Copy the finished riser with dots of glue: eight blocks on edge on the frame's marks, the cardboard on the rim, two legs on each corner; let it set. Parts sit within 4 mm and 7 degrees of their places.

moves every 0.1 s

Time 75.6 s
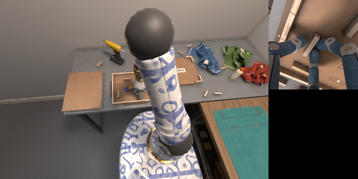C560 R508673341500600490490510599020t500477647i513509644m487509644e507541304 E494560

Rt500498499i514505502m486506502
Rt500502500i511504502m488505502
Ri509503503m490504503
Ri507503503
hold
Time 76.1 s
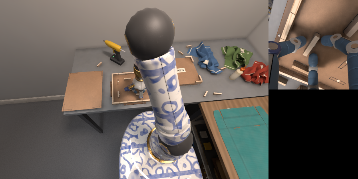C560 R508672341500600490490510599031t500478646i522512646m479512645e507541304 E494560

Ri505502503m495502503
R500500500i504502503
R500491500i503502503m496502503e499497493
R500480501499501500500i502502502m497501503
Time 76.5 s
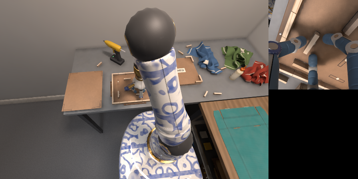C560 R508670341500600490490510599036t500478646i525513649m475514648e507540303 E494560

R500468506500503500500i497499499m503499500
R499461515501507500500i495498498m506497498
R498459528501513500500i495498498
R497458539501518500500
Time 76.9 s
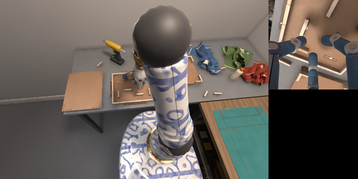C560 R507654349499600491504509600030t500478646i520512647m480511647e511536296 E494560

R497460548502522500500
R497463552503524501500i499499500m501500500
R497473552503524501500
R497482550502524501500e484517524
